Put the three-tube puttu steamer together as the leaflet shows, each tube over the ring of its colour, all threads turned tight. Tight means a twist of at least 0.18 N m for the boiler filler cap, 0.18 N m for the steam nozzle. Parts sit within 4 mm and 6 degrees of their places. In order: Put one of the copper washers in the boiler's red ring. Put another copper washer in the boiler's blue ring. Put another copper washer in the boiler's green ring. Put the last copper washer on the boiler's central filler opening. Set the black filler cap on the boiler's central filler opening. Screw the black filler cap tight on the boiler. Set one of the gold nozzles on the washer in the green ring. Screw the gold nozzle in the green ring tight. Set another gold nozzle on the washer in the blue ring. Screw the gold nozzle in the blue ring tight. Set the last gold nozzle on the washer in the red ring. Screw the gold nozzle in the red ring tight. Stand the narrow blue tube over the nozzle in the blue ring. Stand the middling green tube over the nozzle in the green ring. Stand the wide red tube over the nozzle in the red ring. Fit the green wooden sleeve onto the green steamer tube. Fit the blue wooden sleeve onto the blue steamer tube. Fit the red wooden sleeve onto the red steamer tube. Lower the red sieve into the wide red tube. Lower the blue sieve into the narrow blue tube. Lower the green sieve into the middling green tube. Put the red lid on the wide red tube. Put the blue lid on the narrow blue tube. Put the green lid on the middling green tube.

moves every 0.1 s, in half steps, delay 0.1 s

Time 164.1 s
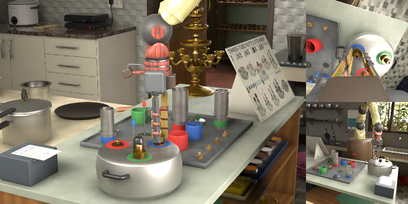C516 R498609577500600500471500404030e577472587

R504496502502608501500
R504496502502610501500
R504496502502610501500
R504496502502610501500
R504496502500610500500
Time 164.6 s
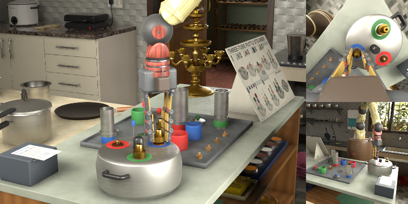C516 R498609577499600500404500473030e577472587

R504496502500610500500
R504496502501610498500
R504496502501608498500
R504496502500608500500
R502496501500610500500
